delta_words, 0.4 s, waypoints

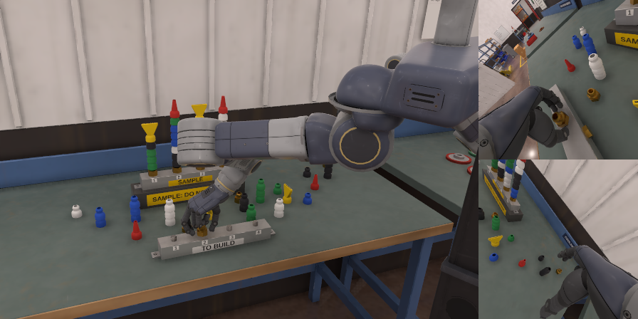R 400 449 1373, 0 100 0, -74 0 67, 96, tips 15 -12 123, 24 105 124, 6 106 125, -10 40 66, -21 39 60. L -89 644 1001, -2 100 0, 96 2 27, 40, tips 15 -19 124, 24 -75 126, 7 -74 125, -10 -40 66, -22 -39 59. Base. Camera 1555, 1 40 92, 100 -2 0

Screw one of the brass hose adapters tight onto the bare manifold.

R right 0 tipaway 0t500500500i500500500m500500500r500500500l500500500 L right 0 ccw 2 close 15t500494500i500511500m500509500r500500500l500500500 B500500500
